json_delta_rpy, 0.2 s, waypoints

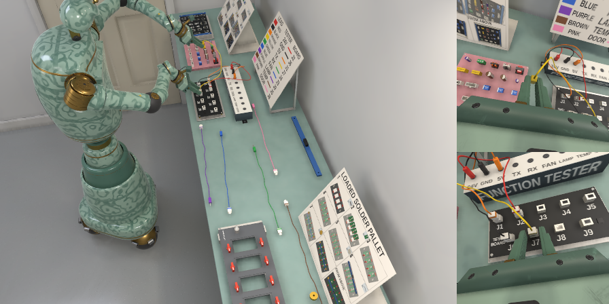R 535 123 50, 69 -1 -73, 0 -100 1, 26. L 593 351 168, 69 1 -72, 1 -100 -1, 11. Base. Camera 446 -1641 1448, 9 68 -73, 98 -18 -5

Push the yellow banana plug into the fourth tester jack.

{"right": {"position": {"x": -6.5, "y": 0.1, "z": 12.2}, "rotation": {"roll": 0.1, "pitch": 0.1, "yaw": 0.0}}, "left": {"position": {"x": 0.1, "y": 0.0, "z": -0.3}, "grip": 0.00}, "base": {"forward": 0.1, "left": 0.0, "turn_left": 0.0}}
